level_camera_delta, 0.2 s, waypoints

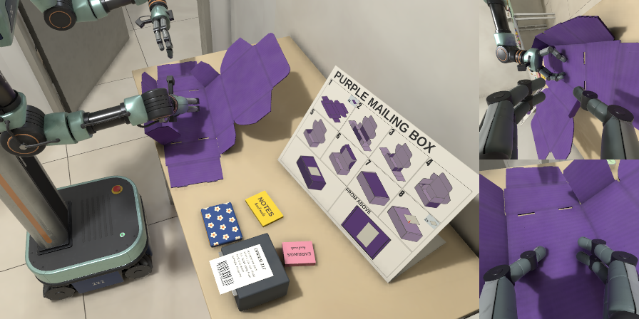R -183 802 908, 13 67 73, 99 -14 -5, 44, tips 0 -28 144, 12 35 147, -12 33 146. L -237 704 1074, 23 45 -86, 9 87 48, 40, tips 0 29 145, 12 -28 147, -12 -28 147. Base. Camera 1623, -1 76 65, 100 1 0

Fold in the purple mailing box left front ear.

R498510500499500501509t500492502i500500500m500502501 L467494500494487534499t500500500i500500500m500500500 B500500500
